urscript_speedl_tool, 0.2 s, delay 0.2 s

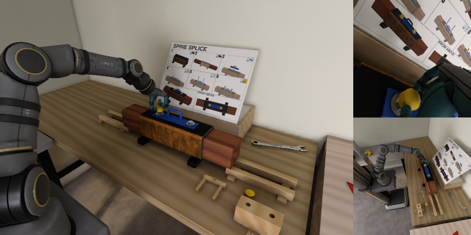R -73 380 753, 0 100 0, 86 0 51, 14, tips 14 21 90, 14 57 92, 5 38 53. Base. Camera 1348, -1 48 88, 100 2 0

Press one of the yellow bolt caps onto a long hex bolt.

speedl(in_tool([0.002, -0.003, 0.024, 0.00, 0.00, 0.00]), a=5)
rq_move(255)
set_thumb([0.000, 0.000, 0.000])
set_index([0.000, 0.000, 0.000])
set_middle([0.000, 0.000, 0.000])
set_base([0.000, 0.000, 0.00])
